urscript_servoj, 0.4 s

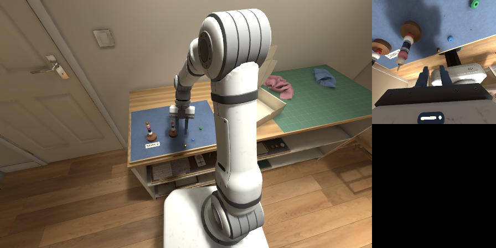R joints -13 24 114 12 70 17, 407 129 908, -49 9 -86, -18 -98 0, 29. Torso joints 429. Camera 0 143 1456, 63 -6 -77, -9 -100 0
servoj([-0.2345, 0.4117, 1.9978, 0.2149, 1.2287, 0.2890])
rq_move(189)
set_torso([0.429])

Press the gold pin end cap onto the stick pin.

servoj([-0.2120, 0.4404, 2.1042, 0.2128, 1.0993, 0.2439])
